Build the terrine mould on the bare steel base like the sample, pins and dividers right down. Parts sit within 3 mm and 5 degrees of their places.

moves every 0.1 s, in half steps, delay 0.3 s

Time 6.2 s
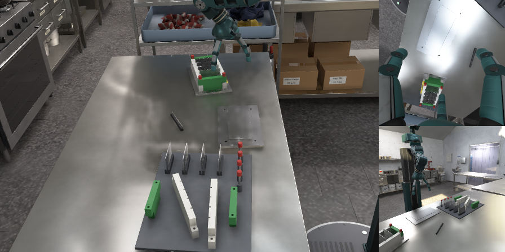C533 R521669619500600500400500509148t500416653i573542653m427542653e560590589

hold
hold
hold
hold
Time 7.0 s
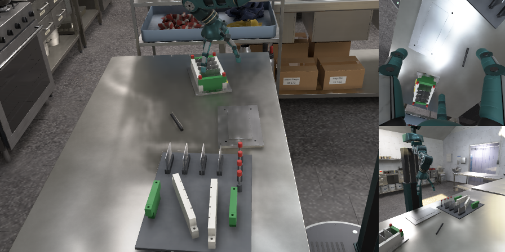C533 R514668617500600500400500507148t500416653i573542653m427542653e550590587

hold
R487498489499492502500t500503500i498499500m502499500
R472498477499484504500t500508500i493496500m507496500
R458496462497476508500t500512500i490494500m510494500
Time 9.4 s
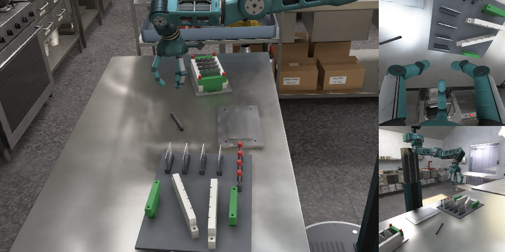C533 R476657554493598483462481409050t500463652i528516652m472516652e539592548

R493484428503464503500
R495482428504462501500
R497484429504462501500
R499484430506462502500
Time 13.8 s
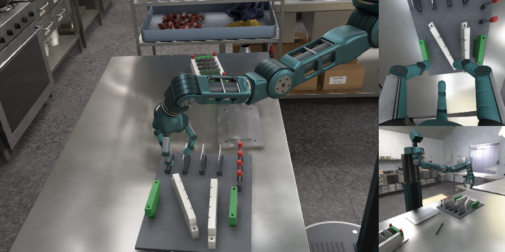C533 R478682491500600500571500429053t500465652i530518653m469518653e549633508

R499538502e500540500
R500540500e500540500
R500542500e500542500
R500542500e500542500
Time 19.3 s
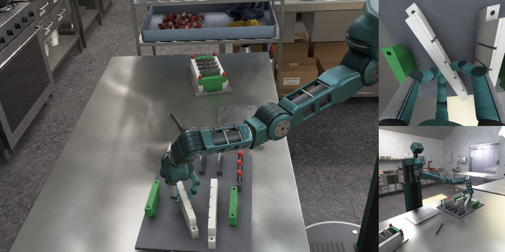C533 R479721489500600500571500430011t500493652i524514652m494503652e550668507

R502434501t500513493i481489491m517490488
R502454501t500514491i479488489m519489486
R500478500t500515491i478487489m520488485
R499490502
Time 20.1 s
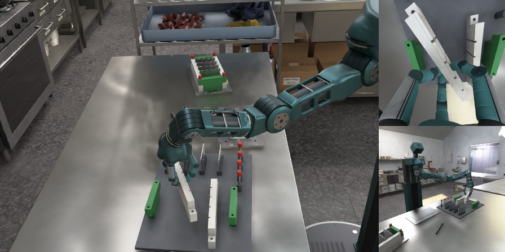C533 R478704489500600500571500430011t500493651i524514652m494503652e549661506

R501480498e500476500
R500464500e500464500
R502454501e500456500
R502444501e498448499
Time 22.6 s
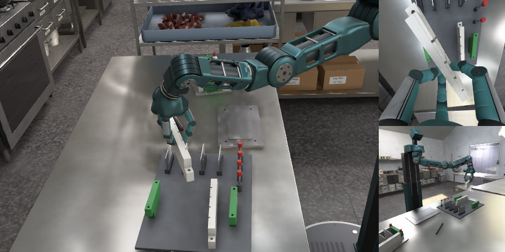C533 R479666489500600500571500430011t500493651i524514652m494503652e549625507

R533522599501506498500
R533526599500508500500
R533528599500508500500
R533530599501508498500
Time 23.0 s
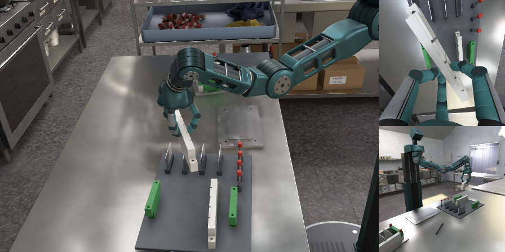C533 R483667502500600500569500427011t500493651i524514652m494503652e550638513

R533532599501508498500
R532534598501508498500
R532534596501508498500
R532536596501508498500
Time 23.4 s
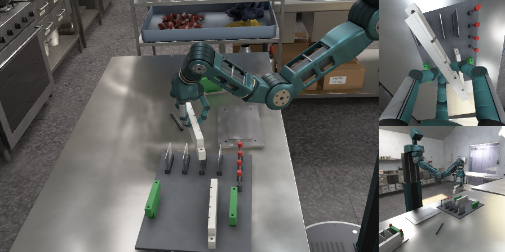C533 R490674523500600500564500424011t500493651i524514652m494503652e554653524

R534536597500506500500
R533536594500506500500
R532536596501508498500
R532538596501508498500
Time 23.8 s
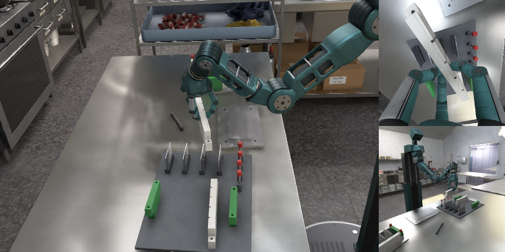C533 R497682543501600500560499420011t500493651i524514652m494503652e559664536

R532540596503508499500
R531540593502508501500
R533540594500508500500
R534542592500506500500
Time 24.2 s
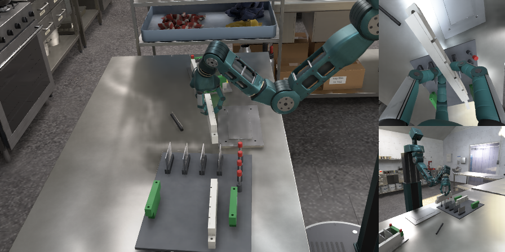C533 R504690564501600499555499417011t500493651i524514652m494503652e566672547

R532546592501506498500
R530550589501508498500
R527552581500508500500
R526554572502506501500
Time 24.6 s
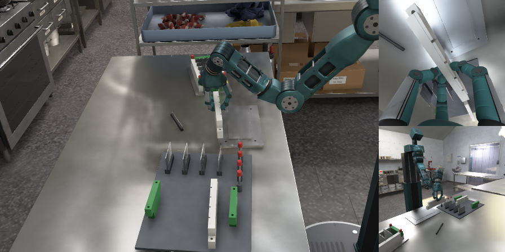C533 R511699584501600499551499414011t500493651i524514652m494503652e573677556

R518546551502504501500
R511534529
R504520512
R501510503
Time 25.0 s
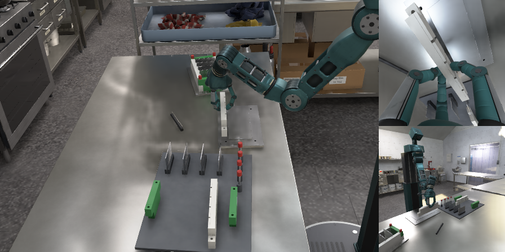C533 R517710601502600499547498412011t500493651i524514652m494503652e579680563

R500504500
hold
hold
hold
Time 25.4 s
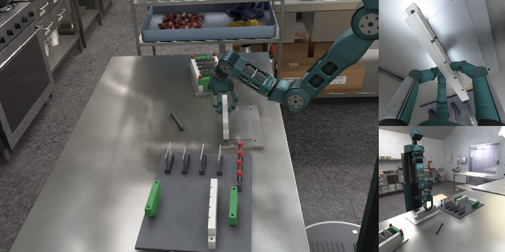C533 R518716605502600499546499411011t500493651i524514652m494503652e581681564

R501500498
R500504500
R498506499
R498506499
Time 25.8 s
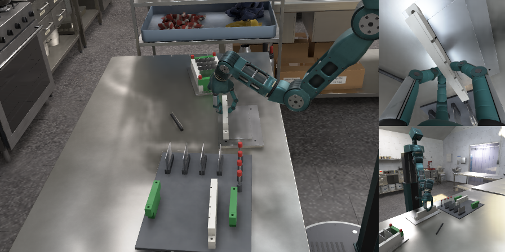C533 R518716605502600500546499411011t500493651i524514652m494503652e582681564

R498508499
R500508500
R500508500
R500508500
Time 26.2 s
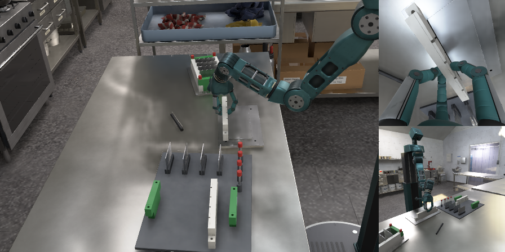C533 R518718605502600500546499411011t500493651i524514652m494503652e582681564

R500506500
hold
hold
R500500500t500511494i483490493m515491490
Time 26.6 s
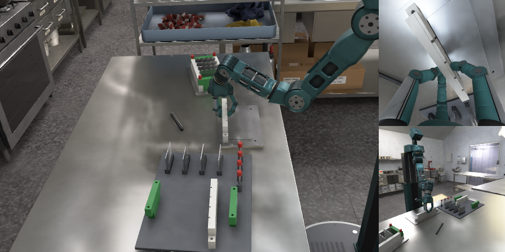C533 R518720605502600500546499411011t500493651i524514652m494503652e582681563

Rt500504498i494497498m505497497
Rt500499500i501500500m499500500
Rt500499500
Rt500498500i501501500m499501500
Rt500498500i501501500m498501500
Rt500493500i504502500m494504500
Rt500484500i510506499m486508500
Rt500480500i513508499m482511500
Rt500484501i509505500
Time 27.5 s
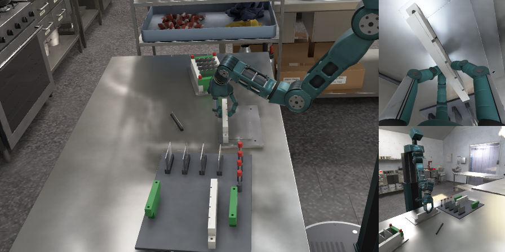C533 R517720605502600500546499411017t500490652i527516653m492505652e582681563

Ri503502500
Rt500497500i499499500
Ri497498500
Ri496498500
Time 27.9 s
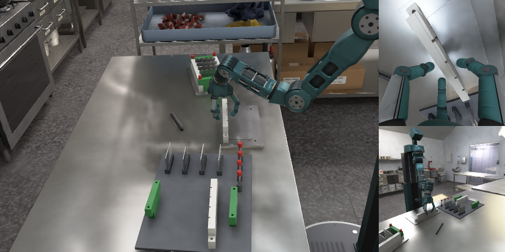C533 R517721605502600500546499411051t500471652i538522652m476514652e582681563

Ri496497500
Ri496497500
Ri496497500
R500496500t500497500i498499500m497502500
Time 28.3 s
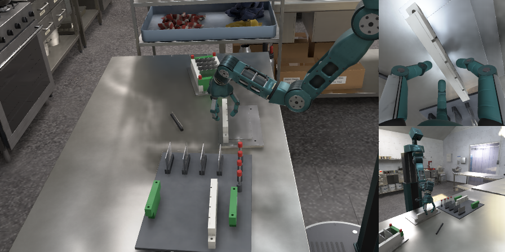C533 R517721605502600500546499411053t500468652i536521652m473516652e582681563

R500476500i498499500
R501452498
R498428489
R495418471
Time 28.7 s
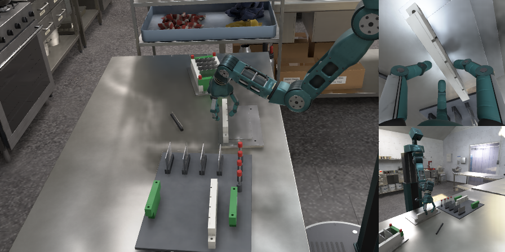C533 R518720605502600500546499411052t500466652i532518652m471517652e582681563

R491434440
R488460407
R486478389
R484486387499502502500
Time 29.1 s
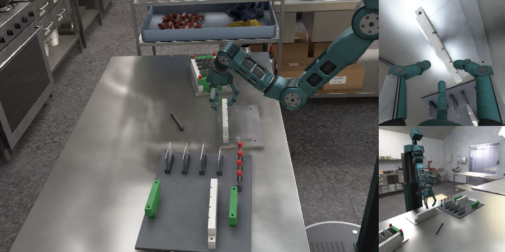C533 R517705601501600500546499411054t500465652i531518652m470518652e578679564

R486492387
R486494387
R484498388
R484500388
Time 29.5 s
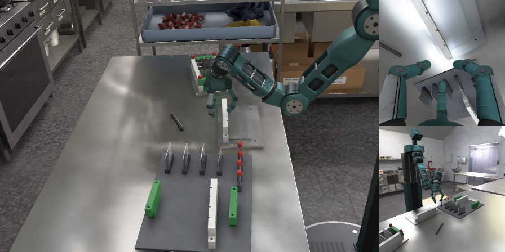C533 R514700578500600500545500411054t500465652i531518652m470518652e576679554

R484502387
R484502387
R484504387500502500500
R486506389
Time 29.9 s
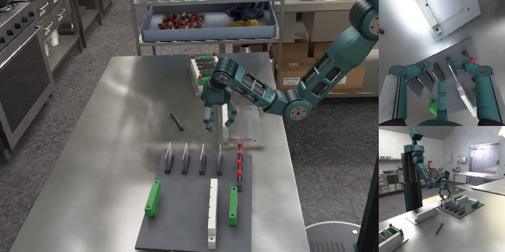C533 R511700554501600500545500411054t500465652i531518652m470518652e574678543

R486508389
R486510389
R486512389
R486514387497502501500
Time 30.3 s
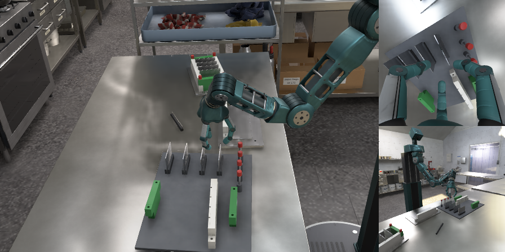C533 R507701531501600500544500410054t500465652i531518652m470518652e571675531

R486516389
R485518391
R484520393499500502500
R487524402
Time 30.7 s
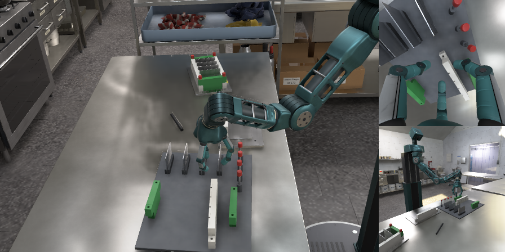C533 R504704507500600500543500410054t500465652i531518652m470518652e568669519

R492526427
R495524454
R496518480
R499510496
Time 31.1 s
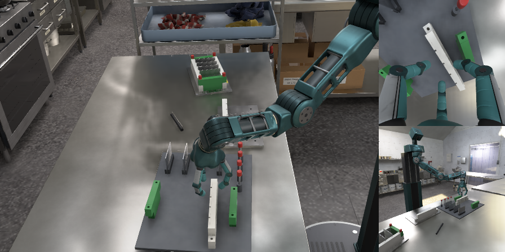C533 R501709485500600500543500410054t500465652i531518652m470518652e564658506

R499506502
hold
hold
hold
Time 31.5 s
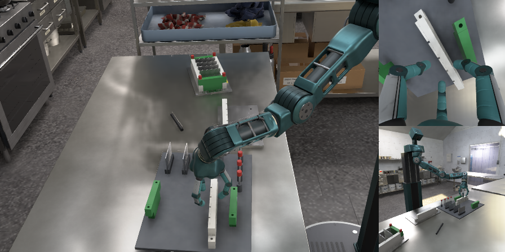C533 R501712481500600500543500410054t500465652i531518652m470518652e563652502

R501512503
R501526503
R499534502
R498532499500502500500
R500526500
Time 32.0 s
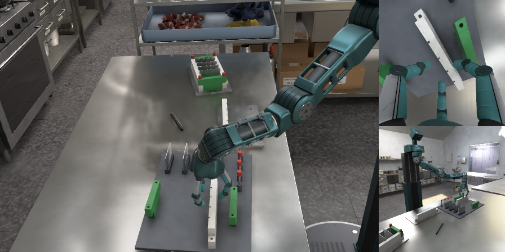C533 R501713481500600500543500410054t500465652i531518652m470518652e563652503

R500518500
R500510500
hold
hold
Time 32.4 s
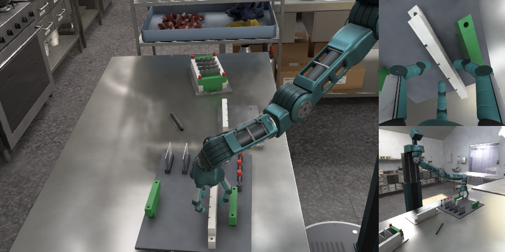C533 R501720481500600500542500409054t500465652i531518652m470518652e562650502

Rt500502500i498499500m502499500
Rt500504500i496498500m504498500
Rt500504500
Rt500504500i496498500m504498500
Rt500504500i496498500m504498500
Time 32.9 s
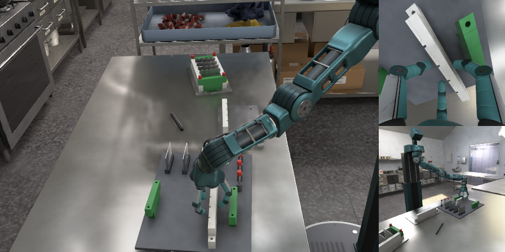C533 R501721481500600500542500409052t500466652i530517652m470517652e562649502

Rt500504500i496498500
Rt500504500i496498500m504498500
Rt500504500i501500500m503498500
Rt500504500m504498500
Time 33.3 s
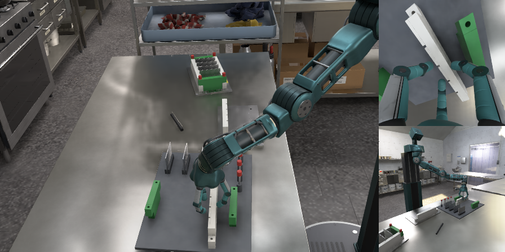C533 R501721481500600500542500409041t500471652i526515652m475514652e562650502

Rt500504500m504498500
Rt500504500
Rt500504500m504498500
Rt500504500m504498500
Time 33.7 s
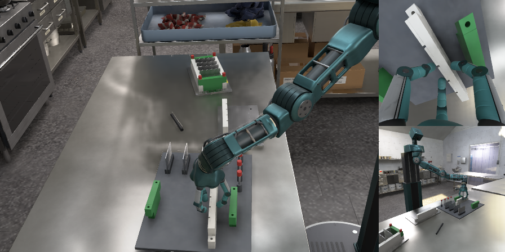C533 R501721481500600500542500409035t500476652i526515653m479512652e562650502

Rt500504500
Rt500504500m504498500
Rt500504500m504498500
Rt500504500m504498500
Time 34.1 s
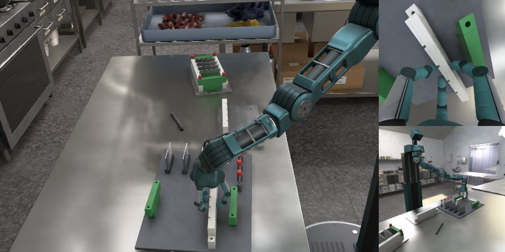C533 R501721481500600500542500409029t500481652i526515652m483510652e562650502

Rt500504500m504498500
Rt500504500m504498500
Rt500504500m504498500
Rt500504500m504498500
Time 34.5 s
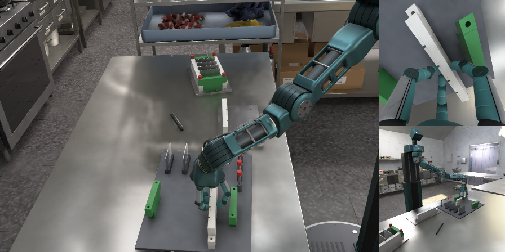C533 R501721481500600500542500409022t500486652i526515652m487507652e562650502

Rt500505500m504498500
Rt500505500m504497500
Rt500503500
Rt500505497i493496498m507496496
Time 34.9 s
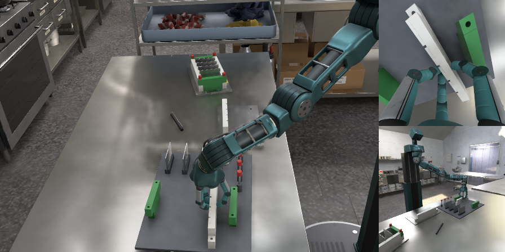C533 R501721481500600500542500409017t500491653i526515652m491505653e562649502

Rt500507495i489493496m510494493
Rt500509494i487492495m512493491
Rt500510494i486492494m513492491
Rt500511494i485491494m514492491
Rm514492491
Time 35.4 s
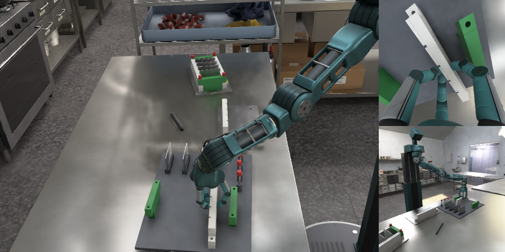C533 R501721481500600500542500409012t500493652i525515652m494504652e562650502

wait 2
R500496500
R500484500
R500466500
R500444500
R500426500t500511493i484491493m515492489
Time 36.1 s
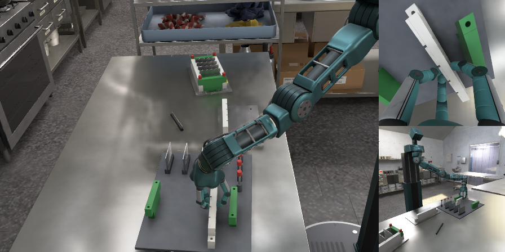C533 R501721481500600500542500409011t500493652i525514652m494503652e562650502

R502422501t500513492i482490492m517490488
R501428503t500515491i480488490m519489486
R500444500i479488490m519489486
R500462500
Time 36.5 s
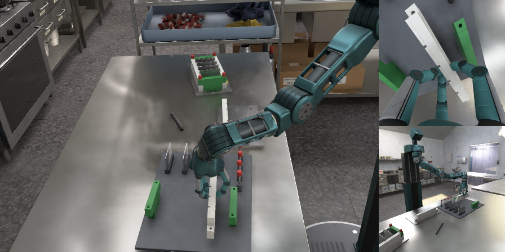C533 R500708481499600500542500409011t500493652i525514652m494503652e563652503

R500480500
hold
hold
hold
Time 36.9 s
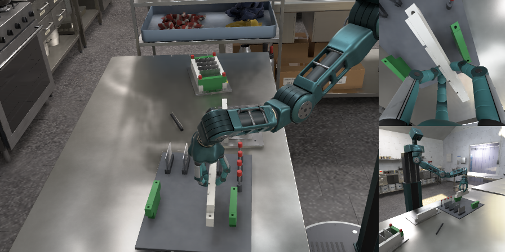C533 R501698481500600500542500409011t500494651i524514652m494503652e562651502

R496490518
R492482540
R487480568501500498500
R484484590
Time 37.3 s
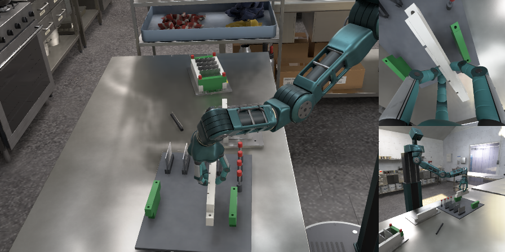C533 R500698481500600500543500410011t500494651i524514652m494503652e562651502

R483486602499498497500
R488490606
R494492608
R500494608
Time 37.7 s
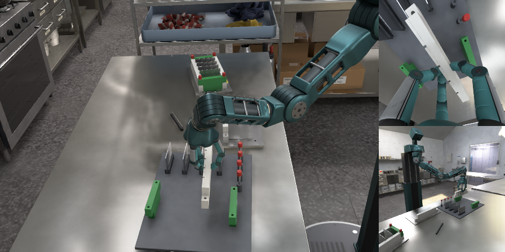C533 R497694497500600500543500410011t500494651i524514652m494503652e561655509

R505496608
R507496606
R514498606501498498500
R518498606
